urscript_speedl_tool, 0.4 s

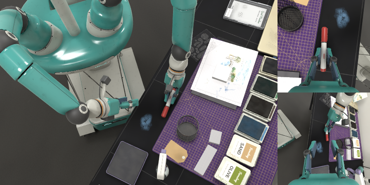R -133 950 376, 59 70 41, 81 -47 -36, 46. L 19 1105 444, -20 86 -47, -92 0 38, 16. Camera 1866, -9 91 40, 99 10 0

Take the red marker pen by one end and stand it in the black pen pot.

speedl(in_tool([0.000, 0.000, 0.000, 0.00, 0.00, 0.00]), a=5) # right
rq_move(134) # right
speedl(in_tool([0.013, 0.001, -0.023, 0.00, 0.00, 0.00]), a=5) # left
rq_move(255) # left
